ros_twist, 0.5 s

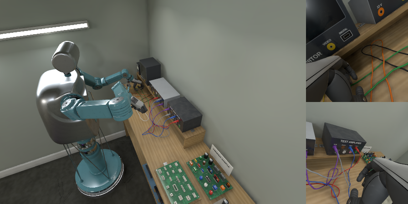R 437 -221 1023, 17 12 -98, 58 -82 0, 11, tips 17 28 106, 18 66 108, 7 43 74. L 582 264 853, -1 -18 -98, -100 2 0, 10, tips 17 -29 107, 18 -65 108, 6 -43 75. Base. Camera 219 -1002 1743, 29 73 -62, 92 -40 -4

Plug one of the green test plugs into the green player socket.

right_twist: {linear: {x: 0.000, y: 0.000, z: 0.000}, angular: {x: 0.00, y: 0.00, z: 0.00}}
right_gripper: {position: 0.012}
right_thumb: {thumb_x: 0.000, thumb_y: 0.000, thumb_z: 0.000}
right_index: {index_x: 0.000, index_y: 0.000, index_z: 0.000}
right_middle: {middle_x: 0.000, middle_y: 0.000, middle_z: 0.000}
left_twist: {linear: {x: 0.007, y: 0.005, z: -0.009}, angular: {x: 0.00, y: 0.00, z: 0.00}}
left_gripper: {position: 0.010}
left_thumb: {thumb_x: 0.000, thumb_y: 0.000, thumb_z: 0.000}
left_index: {index_x: 0.000, index_y: 0.000, index_z: 0.000}
left_middle: {middle_x: 0.000, middle_y: 0.000, middle_z: 0.000}
cmd_vel: {linear: {x: 0.000, y: 0.000}, angular: {z: 0.000}}
